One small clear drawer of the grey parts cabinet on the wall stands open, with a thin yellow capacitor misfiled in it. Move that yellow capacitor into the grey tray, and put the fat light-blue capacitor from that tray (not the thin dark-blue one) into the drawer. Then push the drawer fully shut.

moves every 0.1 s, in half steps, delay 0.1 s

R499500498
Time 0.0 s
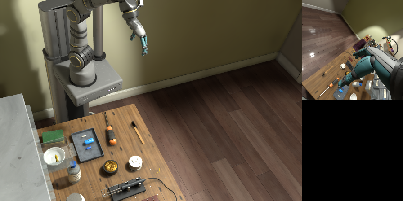C549 R506716513500600500557500418081t513490603i518589604m503590605e437718566

Rm500499500
Ri498500500m500484499
Ri496500500m500463488
Ri496500500m501452468
Ri497500500m502463463
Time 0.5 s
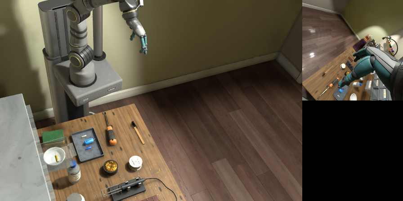C549 R506716514500600500557500418074t513490603i515589604m503563600e437718566

Rm502483472
hold
Rm500498494
Rm500500495
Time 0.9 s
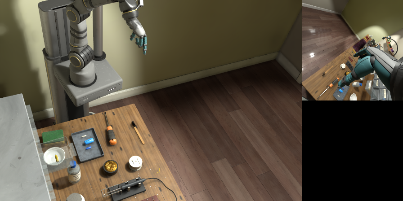C549 R506716514500600500557500418061t513490603i513589604m505537566e437718566

R490504483500504500500t500506501i500495501
R474510462500510500500t500509500i499490498m500500498
R456520436500520500500t500512495i500488494
R441528416498526501500t500513489i500487487
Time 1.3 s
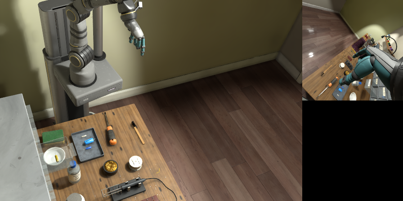C549 R503717510500600500554500416050t513496604i513580604m505537562e436718566

R433532403498530501500t500511487i500489488
R430536398498530501500t500511491i500490493
R432538396498532501500t501511495i501490498
R432542396498532501500t501510498i502489500
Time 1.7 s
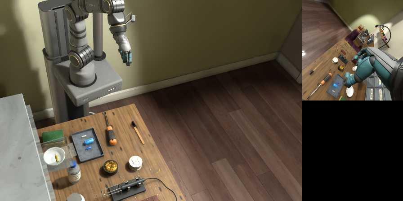C549 R491723493499600499538500408028t513511592i513566592m505536562e435718566

R433544398498532501500t501509499i501495500
R433544398498532501500t500503500i500495500
R433546398498532501500t500502500i500499500
R433548398498532501500t500500499i501493497m500500499
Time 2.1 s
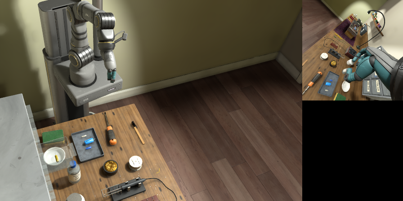C549 R480731475499600499519499402015t514520591i514558592m505536562e438718563

R432550401497532502500t500499500i500499500m500500501
R433550403497532502500t500502500i500499500m500500501
R433550403497532502500t501509498i501493498m500500499
R433552403497530499500t500502500i500501500m500501500
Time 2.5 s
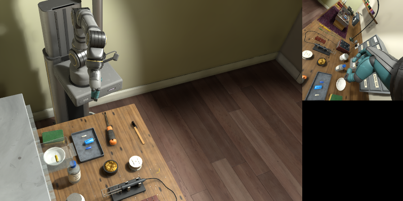C549 R468739457498600498499498400013t514521591i514555591m505536563e443719556

R431554404497530499500
R431554406498532501500m500500501
R431554406497532502500
R431554406497532502500
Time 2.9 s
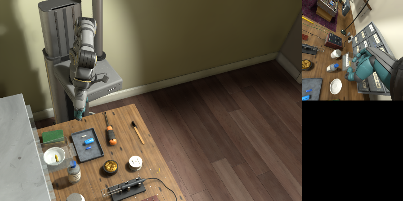C549 R455749441497600498480498402011t514522590i515556591m505537563e448723544

R430554409498530501500
R433552414498530501500
R441546426498526501500
R451536439497522502500
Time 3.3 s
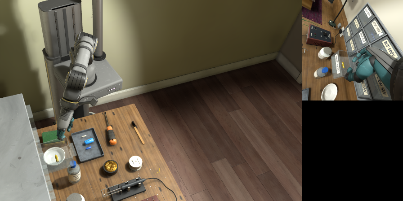C549 R443759425496600498462497408012t514522590i515556591m505537563e450732528

R464526456497516499500
R476518468497510499500
R487512482
R495506491500502500500
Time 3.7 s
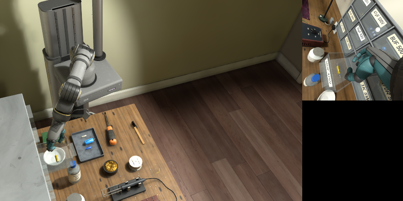C549 R437764417496600497453496412012t514522591i515556591m505537563e448741518

hold
hold
hold
R500508500500508500500
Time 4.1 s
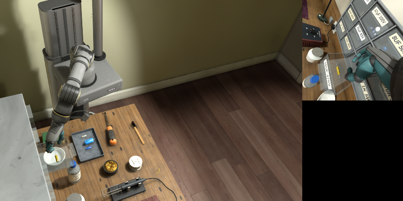C549 R437764416496600498453496412012t514522590i515556591m505537563e447743516

R499518498499518498500
R497532499498530497500
R497540499499538494500
R498546501499542494500
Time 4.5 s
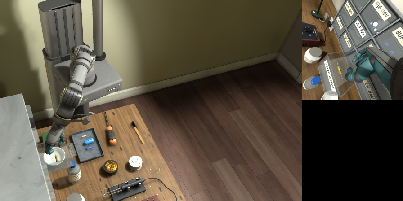C549 R436768416497600497442496418012t514522590i515556591m505537563e449744516

R500548500500542496500
R499546498500540496500
R499542498500538496500
R497536499500532496500
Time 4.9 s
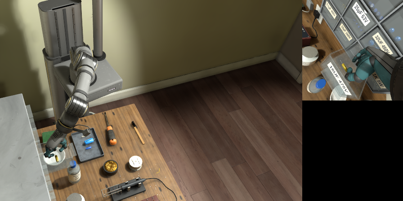C549 R436776416500600497424498436012t514522590i515556591m505537563e451748513

R498530501500524496500
R498524501501516497500
R498522501501510497500
R499520498
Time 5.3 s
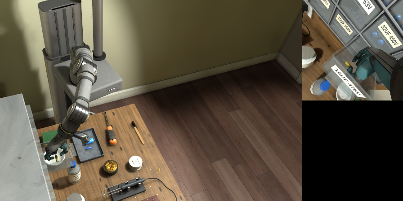C549 R436782416501600497415500447012t514522591i515556591m505537563e451753510

R500520500
hold
hold
R500500500
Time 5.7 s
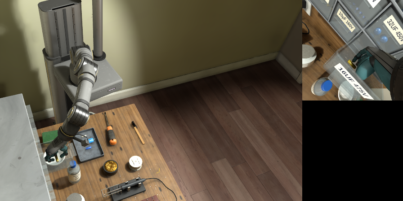C549 R436785416502600497414500449012t514522590i515556591m505537563e452753510

Rt501503500i500498500
Rt500505500i500496501
hold
Rt500503500i500495500
Ri501495500
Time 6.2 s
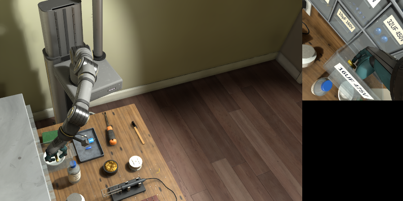C549 R436785416502600497414500448006t514526591i515553592m505536563e452753510

Rt501502500i501495500
Ri501495500
Rt500502500i500495500
Rt500503500i500497500
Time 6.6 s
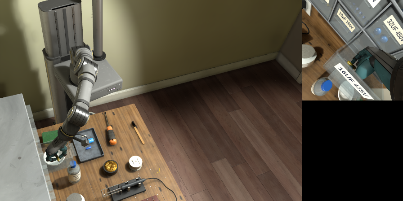C549 R436785416502600497414500448001t515528591i516547592m505536563e452753510

Rt500501499i500499499m500500499
Rt501503498i501497498m500500497
hold
Rt501504498i501495498m500500497
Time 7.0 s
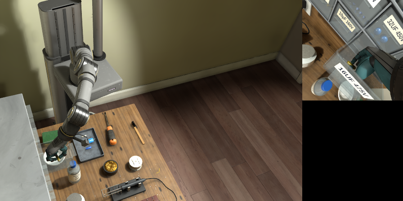C549 R436785416502600497414500448000t515528590i516546592m505536561e452753510

Rt500504498m500500497
hold
Rm500500497
hold
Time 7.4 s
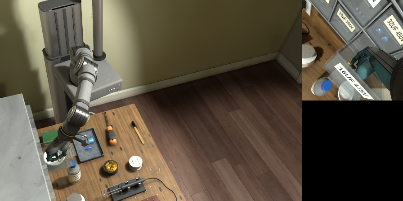C549 R436785416502600497414500448000t515529590i516546592m505537558e452753510

hold
R500490500m500501498
R500480500498496501500
R500470500499488503500
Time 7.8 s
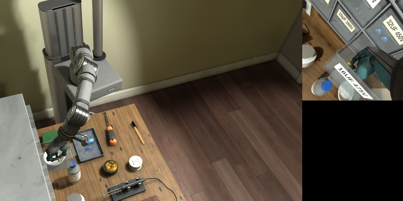C549 R436784416502600497414500448000t515529590i516546592m505537555e452753510

R500462500500478504500
R503454501500468504500
R503448501501460506500
R503444501501456506500
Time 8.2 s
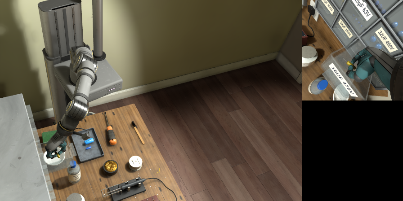C549 R436777416500600497423498437000t515529590i516546592m505538554e451750512

R503442501501456506500
R504444502500456504500
R508446505500456504500
R522458517500456504500
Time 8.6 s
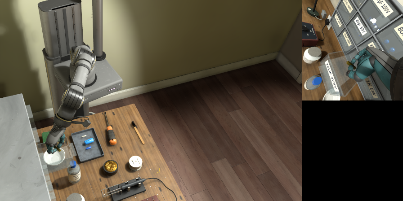C549 R437767416497600498443496418000t515529590i516546592m505538554e449744515

R539470530499456503500
R555484544498456501500
R562494551500454500500
R561506554500454500500
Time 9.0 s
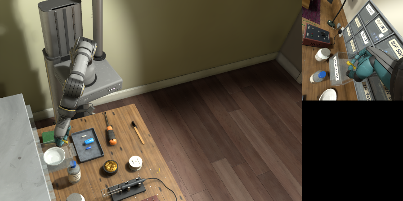C549 R444762422496600496468495406000t515529590i516546592m505538554e449735524

R559516553500454500500
R553528552500456500500
R548536551502456499500
R538548547502456499500
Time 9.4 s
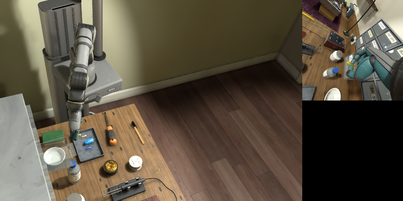C549 R454766431497600495495495400000t515529590i516546592m505538554e448726537

R529556543502456499500
R521564539500456500500
R516568534500454500500
R509570530500454500500
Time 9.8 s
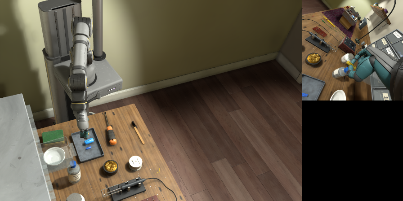C549 R460776439498600494523495403000t515529590i516546592m505538554e444723544

R504572526500454500500
R499572522500456500500
R495574519500456500500
R493574519500454500500
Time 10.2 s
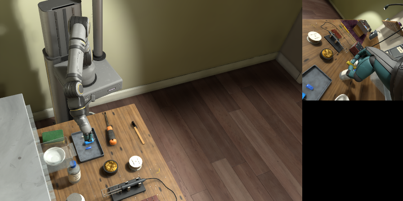C549 R460789444500600494549495413000t515529590i516546592m505538554e441722544

R492574517500454500500
R491572515500454500500
R491574515500454500500
R491570515500456500500e489524455
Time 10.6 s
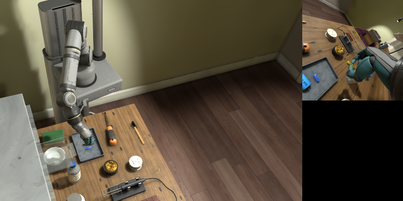C549 R459802447502600494571495430000t515529590i516546592m505538554e438725538

R490566513500458500500
R493556511500464500500
R495546510500470500500
R498532508500480500500
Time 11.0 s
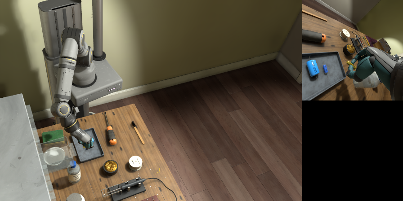C549 R457813450503600495586495449000t515529590i516546592m505538554e436729531

R497520507500486500500
R498510504
hold
hold
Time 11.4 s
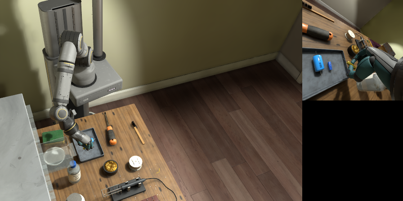C549 R457817451504600495590495456000t515529590i516546592m505538554e435731528

hold
R499524498501502502500t501503499
R499548498501504502500
R500558500501506502500
R500552500
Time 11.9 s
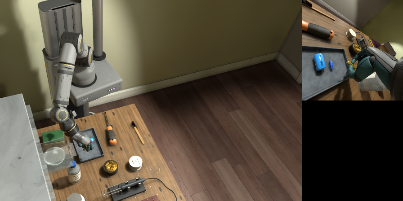C549 R457821451503600495590495456000t515529590i516545592m505538554e435732527

R500540500
R500534500500502500500
R500528500
R500524500t500503499i500497498
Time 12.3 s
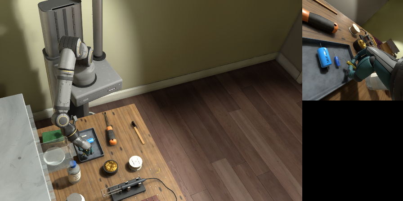C549 R457829451503600496589496454000t515528590i516545592m505538554e434735523

R500514500t500501500i500499500
Rt500499500i500501500
R500502500t500499500i500501500
Rt500498500i500502500
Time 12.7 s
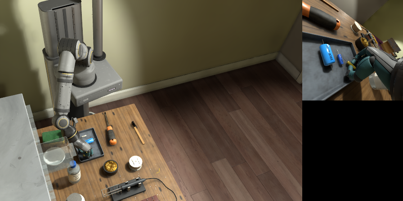C549 R457832451503600496588496453002t515528591i516546592m505538554e433736522

Rt500497500i500503500
Rt500495500i500507500m500500501
Rt500497500i499506500m500499504
Rt500499500m500500505
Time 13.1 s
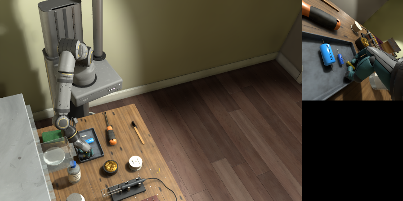C549 R457832451503600496588496453006t515525591i516550592m505538554e433736522

Rt500501500m500500505
Rm500500504
hold
Rm500500502
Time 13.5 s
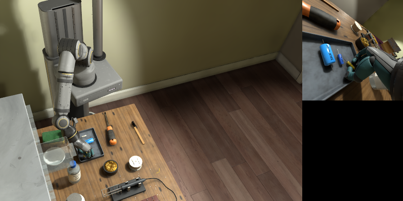C549 R457832451503600496588496453009t515524591i515554592m505537561e433736522

hold
Rm500500501
hold
R500496500t499498500i499503500
R501480502500502500500t499493500i499507499
R501462509500506500500
R502452522503518501500
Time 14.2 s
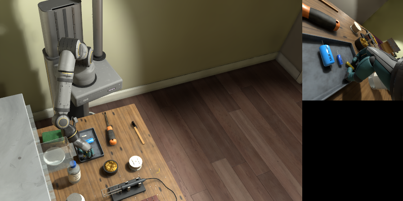C549 R457830451503600496588496453014t514521591i514558592m505537562e434735522

R504454537503530501500
R506470548506540501500
R505484553506544501500
R505494551506544501500
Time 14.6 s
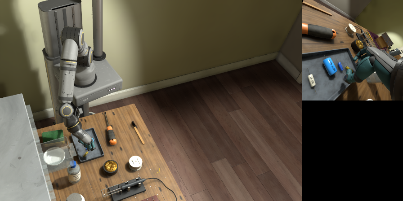C549 R457823458501600497578497437019t514517591i514561591m505537562e436728532

R503496547504540502500
R504498540504534502500
R503498531503526501500
R501500521503518501500
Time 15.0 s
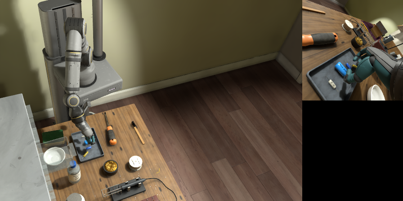C549 R458823466500600499560500420019t514517591i514561591m505537562e437723542

R501500513503510501500
hold
R501500502500502500500
hold
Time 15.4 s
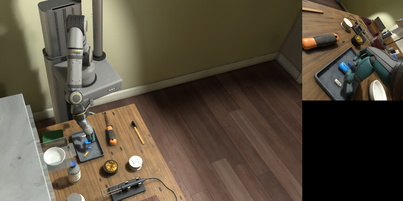C549 R458823468500600500555501417019t514517591i514561591m505537562e438722545

hold
hold
R500516500
R498530501
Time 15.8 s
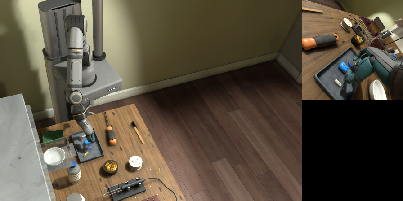C549 R458823468500600500555500416019t514517591i514561591m505537562e438722545

R498538501
R499534498
R499528498
R499522498
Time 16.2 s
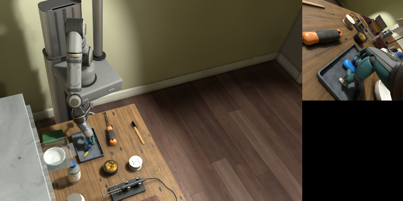C549 R458829469500600500555500416019t514517591i514561591m505537562e437723541

R499514498
hold
hold
Rt500503500i500498500
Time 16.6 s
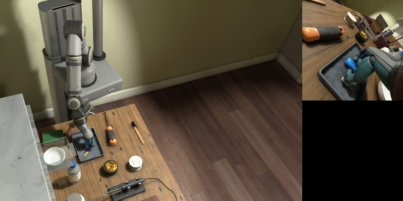C549 R458831468500600500555500416019t514517591i514561591m505537562e437724539

Rt500505500i500495500
hold
Ri501495501
Rt501502500i501495500
Ri501495500
